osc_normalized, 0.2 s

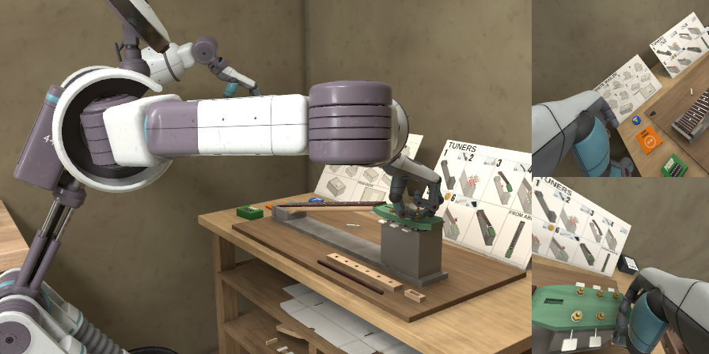R 725 -251 169, 6 -1 -100, 95 -29 6, 0, tips 24 44 133, 27 71 136, 8 56 79. L 561 517 353, 1 0 -100, -100 0 -1, 42, tips 22 -16 147, 21 -101 148, 9 -55 93. Base. Camera -19 -1274 566, 33 92 -23, 94 -35 -4

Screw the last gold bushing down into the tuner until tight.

[-0.005, -0.004, 0.001, -0.012, -0.006, -0.599, 1.00, 0.000, 0.000, 0.000, 0.000, 0.000, 0.000, 0.000, 0.000, 0.000, 0.000, 0.000, 0.000, 0.000, 0.000, 0.000, 0.30, 0.000, 0.000, 0.000, 0.000, 0.000, 0.000, 0.000, 0.000, 0.000, 0.000, 0.000, 0.000]
